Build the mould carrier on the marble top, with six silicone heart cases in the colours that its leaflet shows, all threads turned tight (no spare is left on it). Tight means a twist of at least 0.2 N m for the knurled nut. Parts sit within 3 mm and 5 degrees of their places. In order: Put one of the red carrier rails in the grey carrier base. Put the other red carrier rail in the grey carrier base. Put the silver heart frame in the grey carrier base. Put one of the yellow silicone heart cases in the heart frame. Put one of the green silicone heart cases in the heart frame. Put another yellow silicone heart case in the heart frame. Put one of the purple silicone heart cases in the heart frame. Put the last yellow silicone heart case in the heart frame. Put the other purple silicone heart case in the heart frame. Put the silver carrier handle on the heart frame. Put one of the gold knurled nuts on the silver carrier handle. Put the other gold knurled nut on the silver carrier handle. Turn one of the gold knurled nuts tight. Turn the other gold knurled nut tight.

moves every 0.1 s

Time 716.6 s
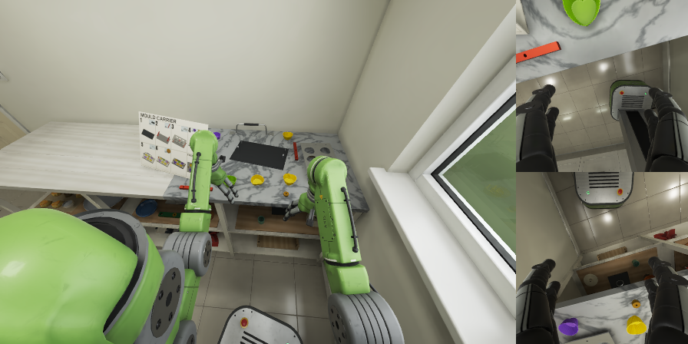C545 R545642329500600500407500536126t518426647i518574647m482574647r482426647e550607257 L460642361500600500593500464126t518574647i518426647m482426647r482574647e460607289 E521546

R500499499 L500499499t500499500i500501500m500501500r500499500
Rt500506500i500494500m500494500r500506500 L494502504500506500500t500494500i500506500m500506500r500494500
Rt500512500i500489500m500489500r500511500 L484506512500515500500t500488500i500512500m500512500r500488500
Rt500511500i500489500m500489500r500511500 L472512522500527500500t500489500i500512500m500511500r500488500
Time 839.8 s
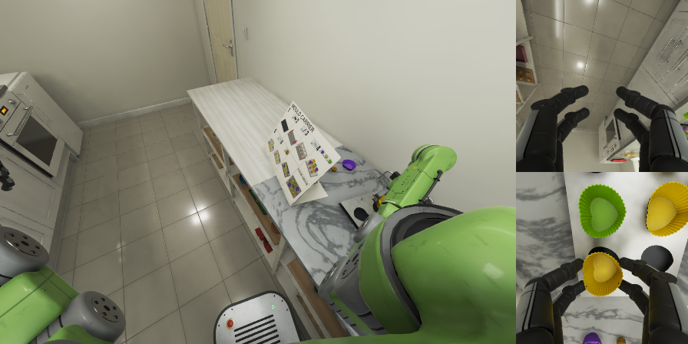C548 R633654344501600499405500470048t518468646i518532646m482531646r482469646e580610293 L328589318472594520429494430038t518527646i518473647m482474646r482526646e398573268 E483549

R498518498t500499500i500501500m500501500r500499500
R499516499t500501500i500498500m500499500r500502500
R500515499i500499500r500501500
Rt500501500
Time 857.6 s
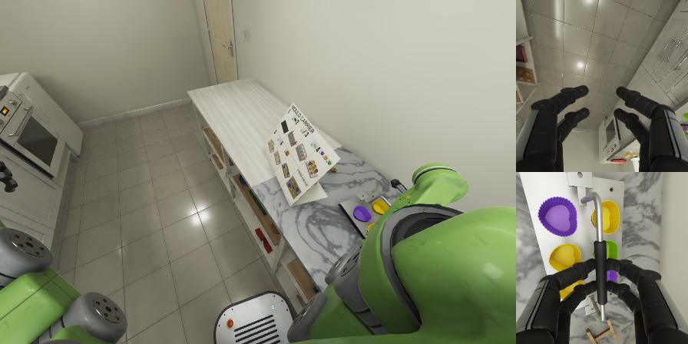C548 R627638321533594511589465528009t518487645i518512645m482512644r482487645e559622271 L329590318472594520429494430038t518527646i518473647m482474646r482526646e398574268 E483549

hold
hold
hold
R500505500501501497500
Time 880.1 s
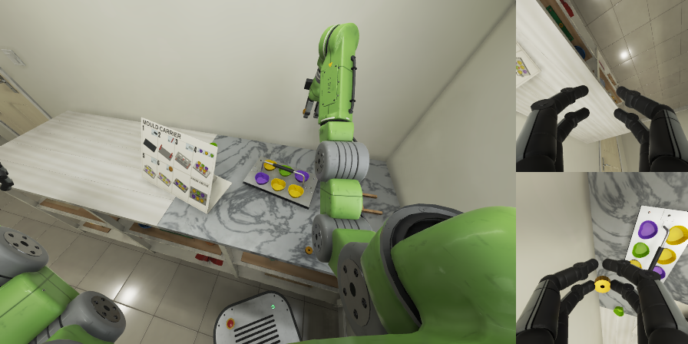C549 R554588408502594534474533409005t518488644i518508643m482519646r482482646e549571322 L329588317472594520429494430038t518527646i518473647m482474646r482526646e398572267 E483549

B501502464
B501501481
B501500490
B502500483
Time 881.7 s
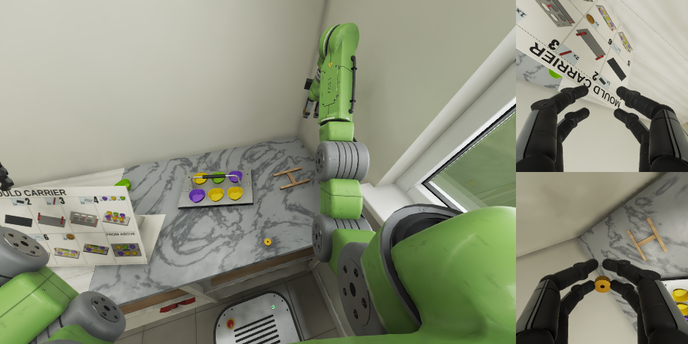C549 R554588408502594534474533409005t518488644i518508643m482519646r482482646e549571322 L329588317472594520429494430038t518527646i518473647m482474646r482526646e398572267 E483549

hold
hold
hold
hold
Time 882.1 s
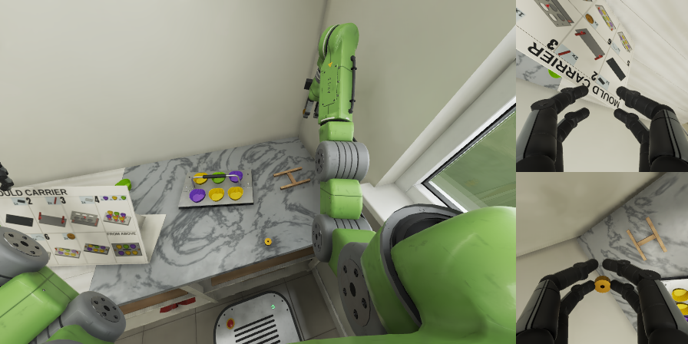C549 R554588408502594534474534409005t518488644i518508643m482519646r482482646e550571322 L329588318472594520429494430038t518527646i518473647m482474646r482526646e398572267 E483549

hold
hold
hold
hold
hold
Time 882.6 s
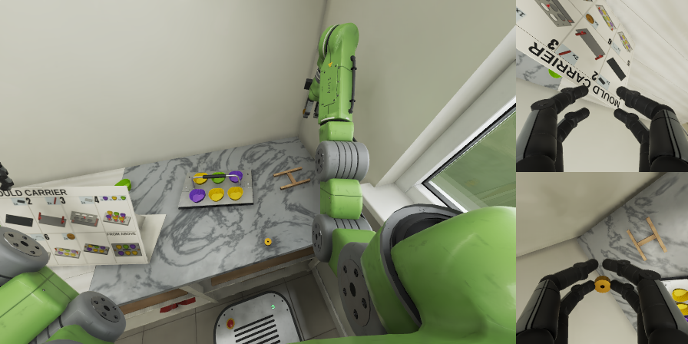C549 R554588408502594534474533409005t518488644i518508643m482519646r482482646e549571322 L329588318472594520429494430038t518527646i518473647m482474646r482526646e398572267 E483549

hold
hold
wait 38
L513499508501500499500i500501499
L527500518501499498500t500496499i500506498m500505499r500495499
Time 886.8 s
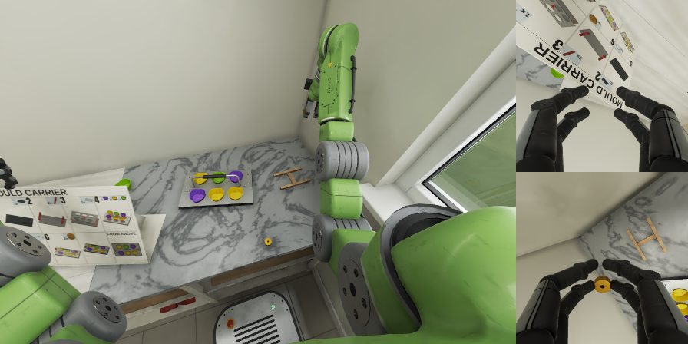C549 R554588408502594534474533409005t518488644i518508643m482519646r482482646e549571322 L330588319472594521429495430038t518527646i518473647m482474646r482526646e399572268 E483549

L542500528502499497500t500498500i500501500m500501500r500499500
L551500535502499496500t500497500i500504500m500503500r500496500
L556501539502499495500t500501501i500498501m500499501r500501501
L557501540503498495500
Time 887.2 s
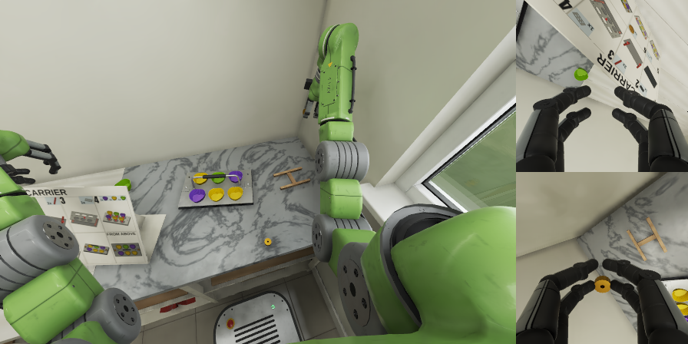C549 R554588408502594534474533409005t518488644i518508643m482519646r482482646e549571322 L352589334477595523431500428033t518525647i518476646m482476646r482524646e409572272 E483549

L556501540503498495500
L555501539503499495500m500499500r500501500
L556501539503499495500e521497517
L556501539503499495500e519500520
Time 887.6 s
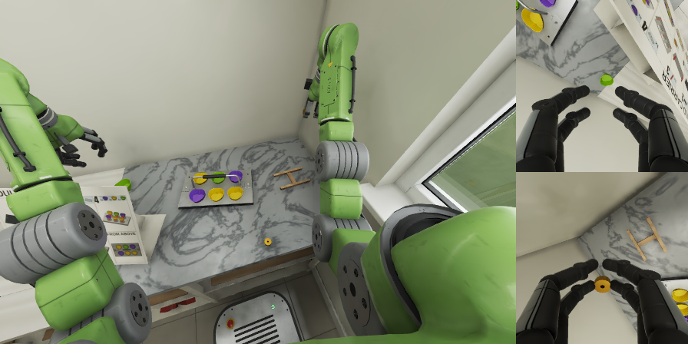C549 R554588408502594534474533409005t518488644i518508643m482519646r482482646e549571322 L372590349482595526432507427035t518526647i518475647m482475647r482525647e419571278 E483549

L558503537502499494500e519503521
L559505533502499494500e521503518
L561509526502498495500
L562513519501498495500
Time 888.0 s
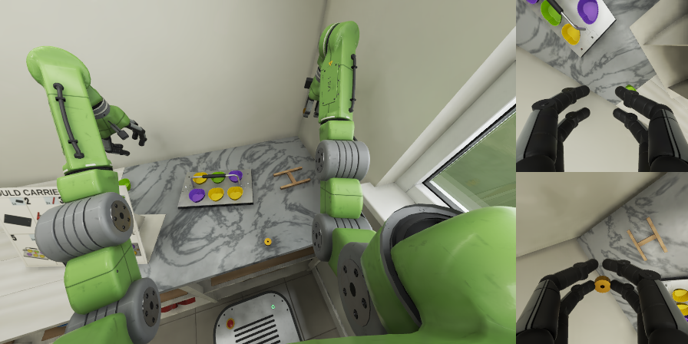C549 R554587408502594534474533409005t518488644i518508643m482519646r482482646e549571322 L396591363488595527435513425035t518526647i518475647m482475647r482525647e429571284 E483549

L563519508500498495500
L563524500500499495500
L562527494499498495500
L561529490498498495500
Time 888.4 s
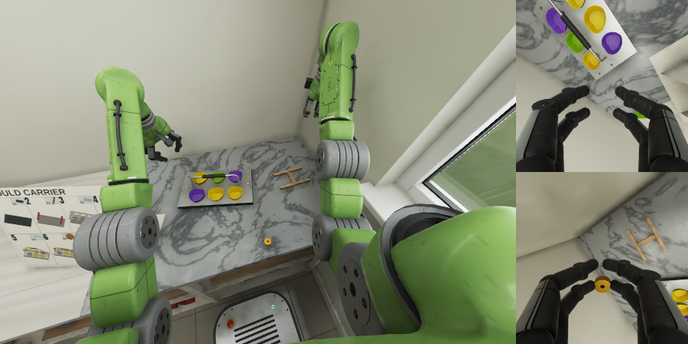C549 R554587408502594534474533409005t518488644i518508643m482519646r482482646e549571322 L426602365493596527439517423035t518526647i518475647m482475647r482525647e440577281 E483549

L561530488498498495500
L561530487498499495500
L560529487497499495500
L559530486497498495500
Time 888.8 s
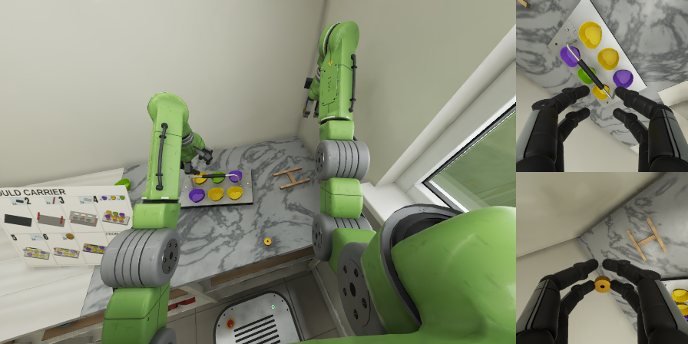C549 R554587408502594534474533409005t518488644i518508643m482519646r482482646e549571322 L451614360498597524441518421035t518526647i518475647m482475647r482525647e450584275 E483549

L558531483497498495500
L557531478496498496500
L553531472495498497500
L550532466495497498500
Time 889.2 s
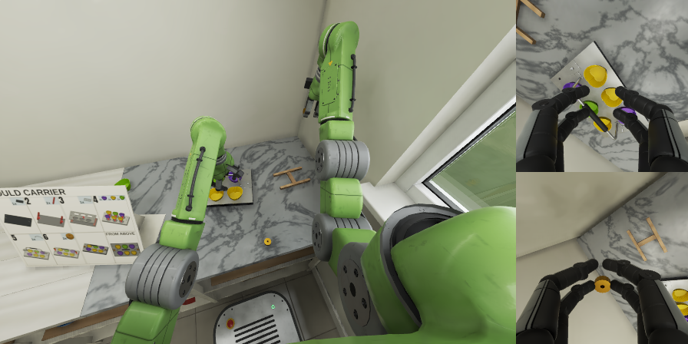C549 R554588408502594534474533409005t518488644i518508643m482519646r482482646e549571322 L471626352502598519445517418035t518526647i518475647m482474647r482525647e457593269 E483549

L545532460494497499500
L542532455493497499500
L539532453493498500500
L538532452493498500500
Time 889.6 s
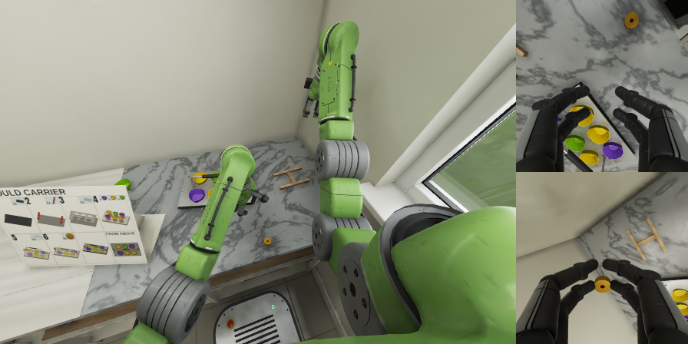C549 R554588408502594534474533409005t518488644i518508643m482519646r482482646e549571322 L491641332501599510448509415035t518526647i518475647m482474647r482525647e462602260 E483549

L537531452493497500500
L535529455493497500500
L528524463494498500500
L520517473495499500500
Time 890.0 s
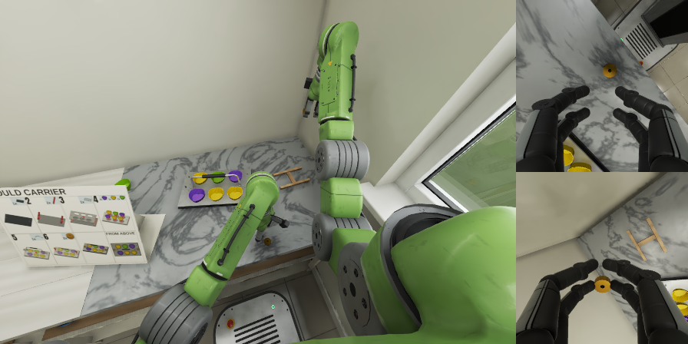C549 R554588409502594534474533409005t518488644i518508643m482519646r482482646e548571323 L504652316500600502451502413035t518526647i518475647m482474647r482525647e463606252 E483549

L511509485497499500500
Le503519503
Le502519504
L499499499
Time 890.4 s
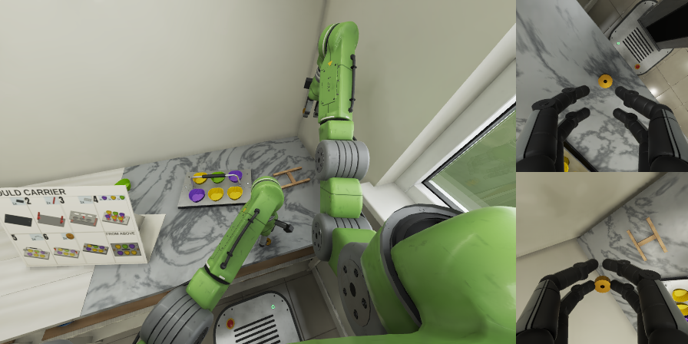C549 R554588409502594534474533409005t518488644i518508643m482519646r482482646e548571323 L506653313500600500452500412035t518526647i518475647m482474647r482525647e464607251 E483549

hold
hold
L499500498
L498500498
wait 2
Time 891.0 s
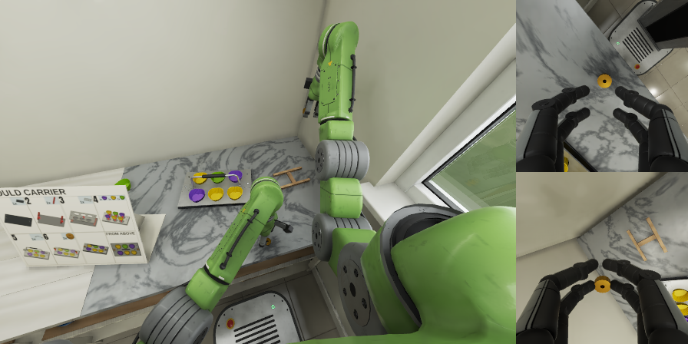C549 R554588408502594534474533409005t518488644i518508643m482519646r482482646e548571323 L506653313500600500452500412035t518526647i518475647m482474647r482525647e464607250 E483549

hold
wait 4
L500511496
L500522495
L500527495
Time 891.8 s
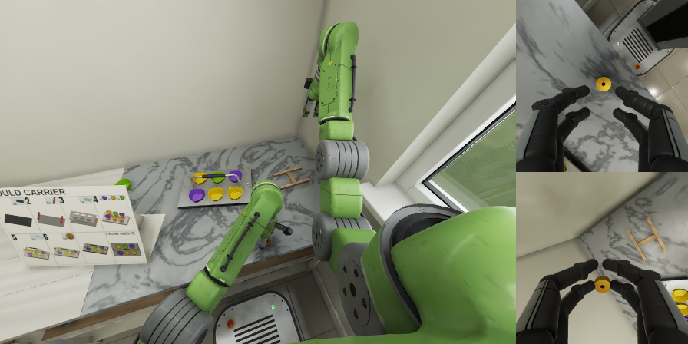C549 R554588408502594534474533409005t518488644i518508643m482519646r482482646e548571323 L506658312500600500452500412035t518526647i518475647m482474647r482525647e463609250 E483549

L500523497
L499514498
L499505499
L499500499500500499500
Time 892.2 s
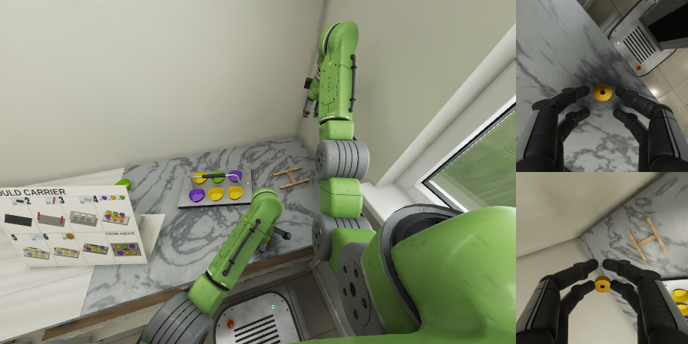C549 R554588408502594534474533409005t518488644i518508643m482519646r482482646e548571323 L506664312500600500452500412035t518526647i518475647m482474647r482525647e463612249 E483549

hold
hold
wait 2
Lt500496500i500503500m500503500r500497500
Lt500490500i500509500m500509500r500491500
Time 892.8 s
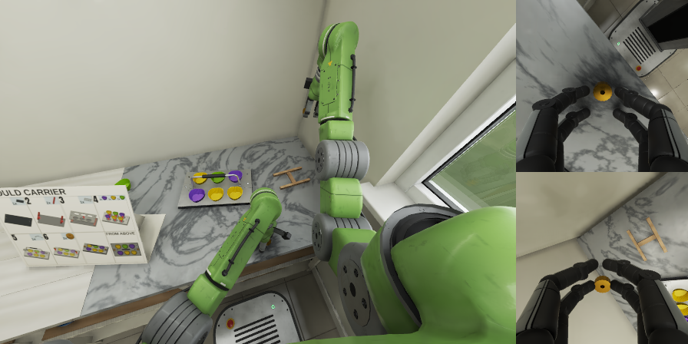C549 R554588409502594534474533409005t518488644i518508643m482519646r482482646e548571323 L506664312500600500452500412032t518523647i518476647m482476647r482524647e463612249 E483549

Lt500498499i500503499m500503499r500497499
Lt500494498i500509498m500509498r500491498
Lt500499500i500501500m500503500r500496500
Lt500501501i500499501m500503501
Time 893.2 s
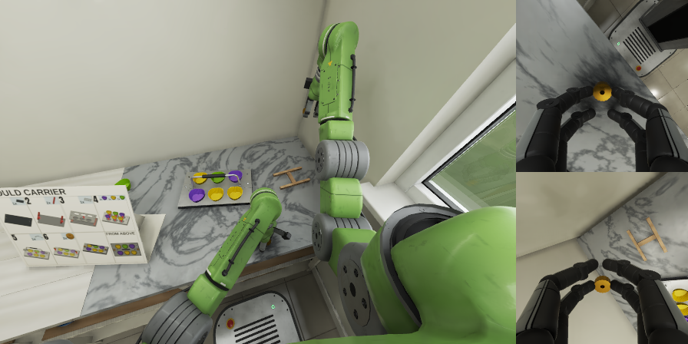C549 R554588408502594534474533409005t518488644i518508643m482519646r482482646e548571323 L506664312500600500452500412023t518519647i518480646m482483646r482516646e463612249 E483549

Lm500502501r500498501
Lt500497499i500504499m500502499r500498499
Lt500492498i500511497m500508497r500492497
Lt500490497i500514496m500510496r500490496
Li500512496
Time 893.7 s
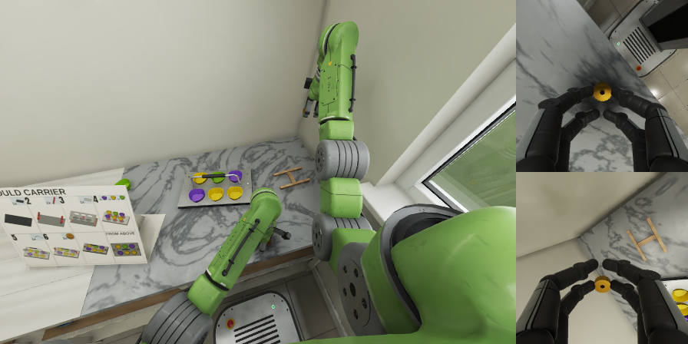C549 R554588408502594534474533409005t518488644i518508643m482519646r482482646e548571323 L506664312500600500452500412020t518518647i518482646m482491643r482508643e463612249 E483549

Lt500491497i500512496r500495498
hold
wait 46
R490508493499499500500 L499486499
R480519488497497500500 L497471500
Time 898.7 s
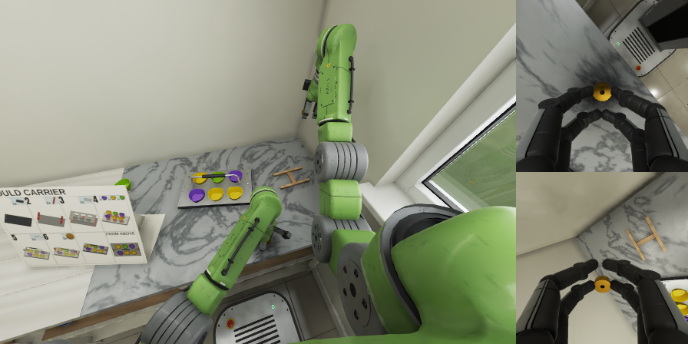C549 R553589408502594534474533409005t518488644i518508643m482519646r482482646e548572322 L506663312500600500452500412020t518518647i518482646m482493643r482507643e463612249 E483549

R469531482495495500500 L489460504500497500500
R462537479494494500500 L477460508500494501500
R458543477494493500500 L461469516500491501500
R457544476494493501500 L448481522500488502500
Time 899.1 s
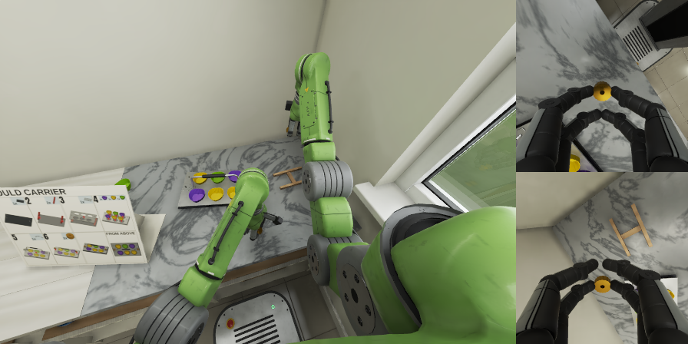C548 R536606399499597526483526405005t518488644i518508643m482519646r482482646e542582317 L495647317500600500460500408020t518518647i518482646m482493643r482507643e461607251 E483549

R457544476493493501500 L441491525499486502500
R457543476493493501500 L440495525500485502500
R458544476493493501500 L439498525500485502500
R458544476493494502500 L439498525500485502500
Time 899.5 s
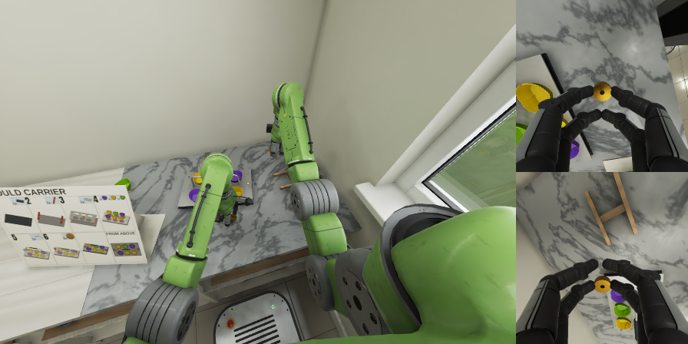C549 R519625389496599517492516402005t518488644i518508643m482519646r482482646e536593310 L471646328498600499480498402020t518518647i518482646m482493643r482507643e457606256 E483549

R458544476493493502500 L439497526501485503500
R458543476494493502500e492512495 L439498526501485503500e486508526
R458543476494493502500e493503493 L439498525501485503500e484506527
R460541477495494502500 L439497526501485502500e482496527
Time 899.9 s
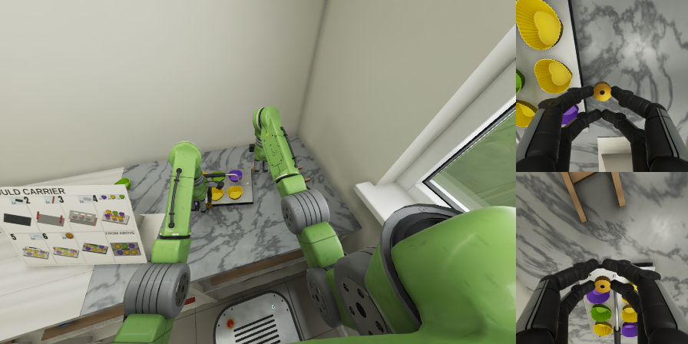C549 R502642380492599507501507400005t518488644i518508643m482519646r482482646e530599305 L446645339496600498501498400020t518518647i518482646m482493643r482507643e451607265 E483549

R468532481496495502500 L440496526501485502500e480486526
R478524485497496501500 L440498525501486503500e478486527
R488511492 L441498527502487503500
L445501531502490502500
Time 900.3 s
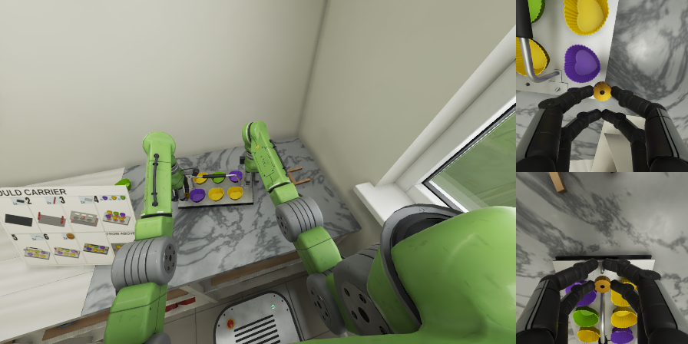C549 R494652375491600503506504400005t518488644i518508643m482519646r482482646e528603303 L422645350494600497520498402020t518518647i518482646m482493643r482507643e442601276 E483549

R500499499500500501500 L459507540503499498500
L476514547503509495500
L490515543503513495500
L497512533503511496500
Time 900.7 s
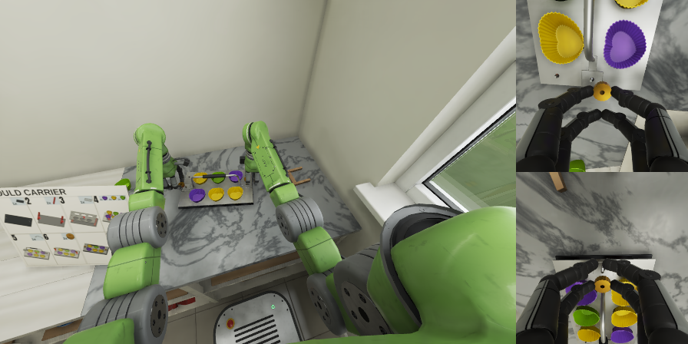C549 R494651375491600503506504400005t518488644i518508643m482519646r482482646e528603302 L413650365500600498512498401020t518518647i518482646m482493643r482507643e434597292 E483549

L500506518503507498500
R501499498
R501499498 L502498499502501500500
hold
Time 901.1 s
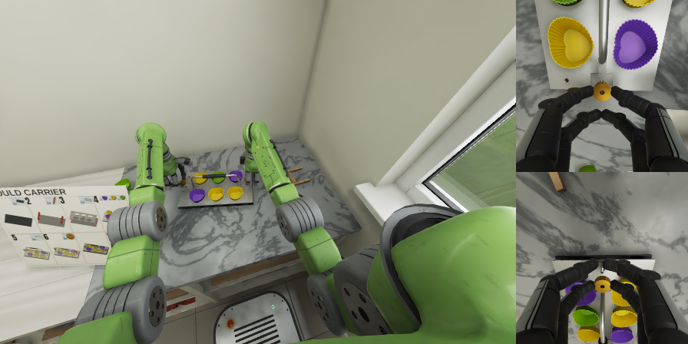C549 R494651375491600503506504400005t518488644i518508643m482519646r482482646e528603302 L413651370502600500506500400020t518518647i518482646m482493643r482507643e432596296 E483549

L501499500
hold
hold
hold
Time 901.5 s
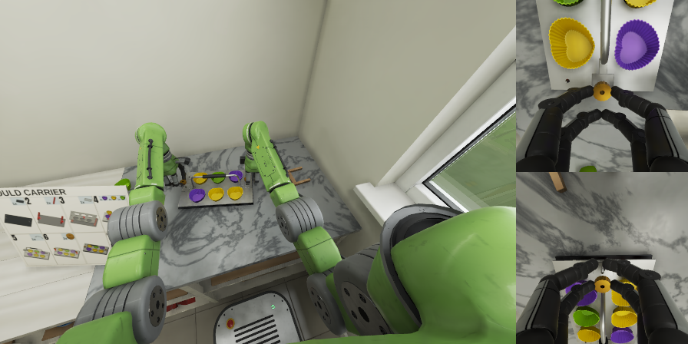C549 R494652375491600503506504400005t518488644i518508643m482519646r482482646e528603302 L413651370502600500506500400020t518518647i518482646m482493643r482507643e432596295 E483549

hold
R501498498 L501498498
L501498498
hold
R500499499
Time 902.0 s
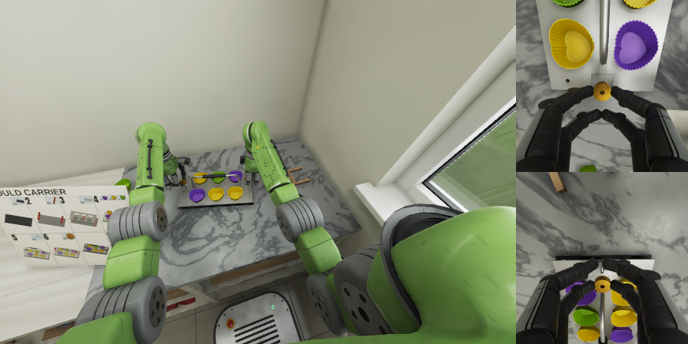C549 R494651375491600503506504400005t518488644i518508643m482519646r482482646e528603302 L413651370502600500506500400020t518518647i518482646m482493643r482507643e432596296 E483549

hold
L501499498
hold
hold
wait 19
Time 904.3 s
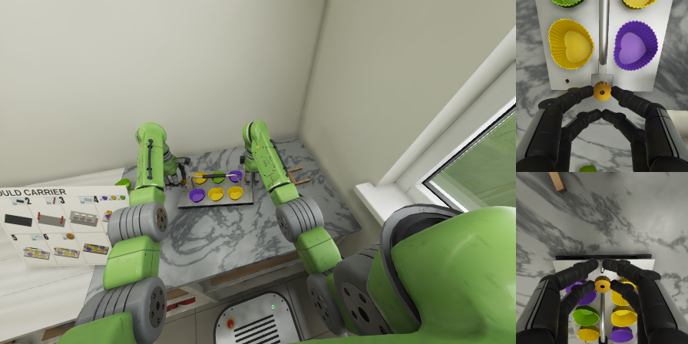C549 R494651375491600503506504400005t518488644i518508643m482519646r482482646e528603302 L414651370502600500506500400020t518518647i518482646m482493643r482507643e433596295 E483549

R502505500 L501506499
R503511500 L501512499
R503509500499500500500 L501513499
R502503500 L501508500
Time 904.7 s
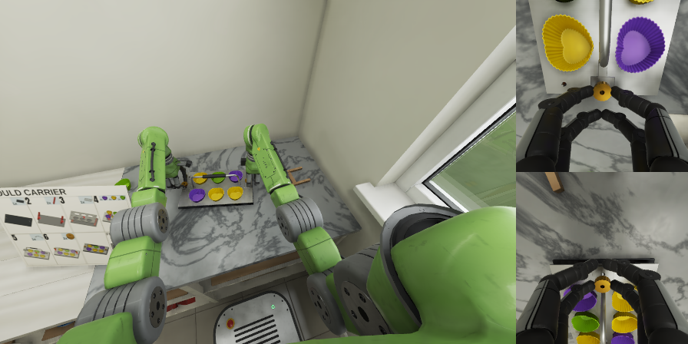C549 R495654375491600502506503400005t518488644i518508643m482519646r482482646e528605302 L414656370502600500506500400020t518518647i518482646m482493643r482507643e433598295 E483549

R501503499 L500504499
R500506499
hold
L501499498
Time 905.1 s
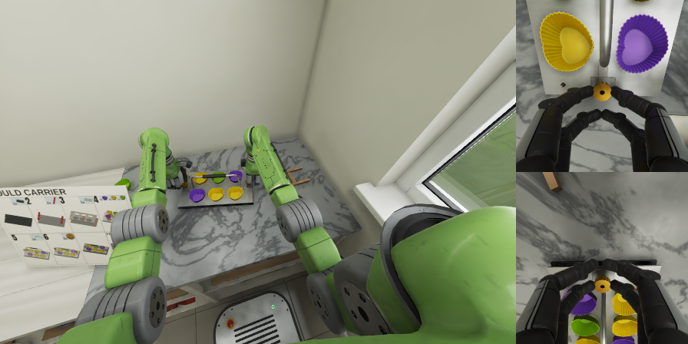C549 R495656376491600502506503400005t518488644i518508643m482519646r482482646e528605303 L414656370502600500506500400020t518518647i518482646m482493643r482507643e433599295 E483549

R501499499
hold
hold
hold
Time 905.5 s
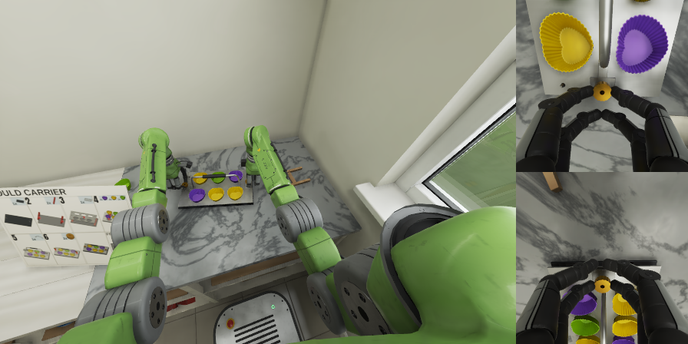C549 R495656376491600502506503400005t518488644i518508643m482519646r482482646e528605303 L414656370502600500506500400020t518518647i518482646m482493643r482507643e433599295 E483549

hold
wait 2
R500502499 L500502499
R500504498500503500500 L501504499501503500500
R500503495500519500500 L501503502500519500500
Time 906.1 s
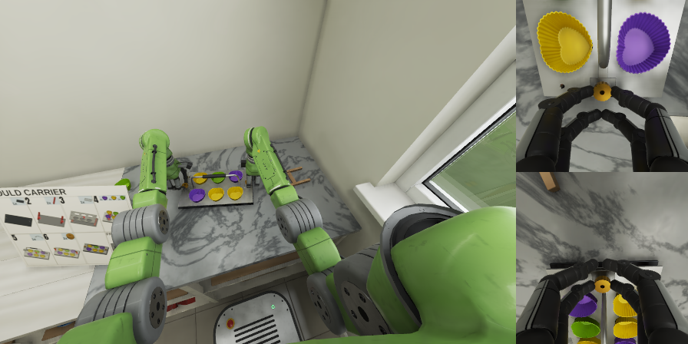C549 R495658375491600502502503400005t518488644i518508643m482519646r482482646e528606302 L414658371502600501502501400020t518518647i518482646m482493643r482507643e433599295 E483549

R500501492501537500500 L502500505500537500500
R499500491501547500500 L503499506500547500500
R497500491500549500500 L504500506501549500500t500493498i500509497
R496500492499549500500t500497501i500503501m500493498r500507498 L505500505500549501500t500498499i500503499m500501500r500499500
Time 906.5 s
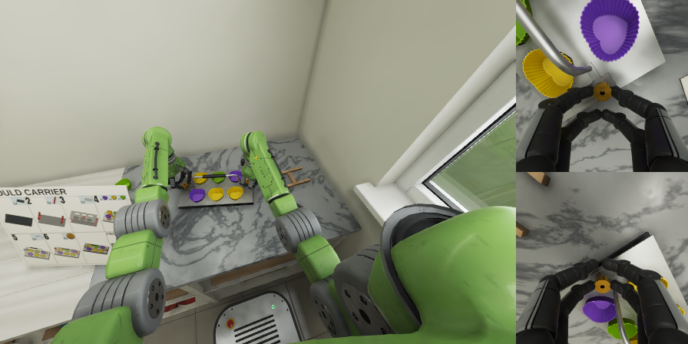C549 R494658373495600508441503419005t518488644i518509643m482519646r482482646e528611298 L415658374502600499441501419020t519518647i518482646m482493643r482507643e433599299 E483549

R496500493499546500500t500493502i500510503m500499499r500500499 L506500504500546501500t500501500i500499500m500499500r500501500
R497499495500530500500t500490503i500514504m500504501r500496501 L504500502500530500500t500501500i500499500m500498500r500502500
Rt500492502r500495501 L502499500t500502500i500498500m500498500r500502500
R500499499500502500500m500504500r500495501 L501498499501502500500t500502500i500498500m500497500r500503500
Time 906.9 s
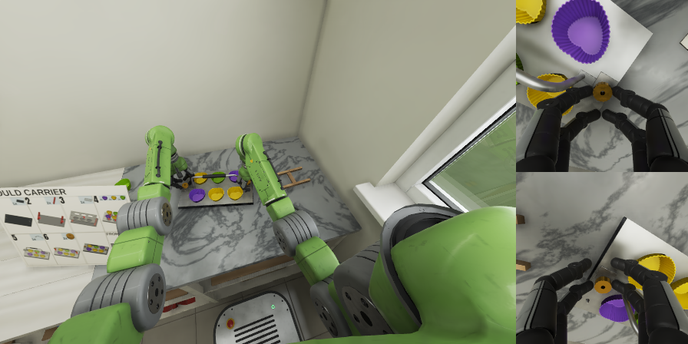C549 R493658371498600510417504445026t518479646i518520646m482522647r482479647e527613297 L416658375501600498417500445025t519521647i518480647m482491643r482508643e433598300 E483549

Rm500502500r500498500 Lt500504500i500496500m500496501r500504501
Rm500501500 Li500498500m500496500r500504500
L500499499t500499500i500501500m500495502r500506502
Lt500500499i500499500m500491502r500510502
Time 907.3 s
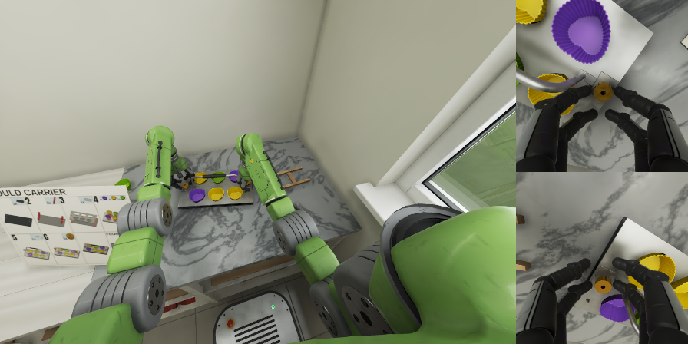C549 R493658371498600509417503445029t518477647i518522647m482524647r482477647e526613297 L416658375501600499417501445029t519523647i518478647m482486644r482514644e433599300 E483549

Rm500499500 Li500499500m500491503r500509503
Lt500501500r500507502
Lm500496501r500504501
hold
Lr500502500
